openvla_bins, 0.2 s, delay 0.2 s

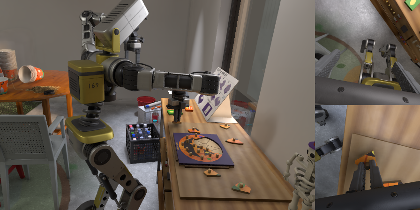R 108 79 1252, -6 94 34, 88 -12 46, 11. L -155 -254 1365, -6 94 34, 61 31 -73, 110. Base. Camera 549, 6 -94 -34

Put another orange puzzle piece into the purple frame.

142 138 95 124 194 152 0 128 128 128 128 128 128 255 128 128 128
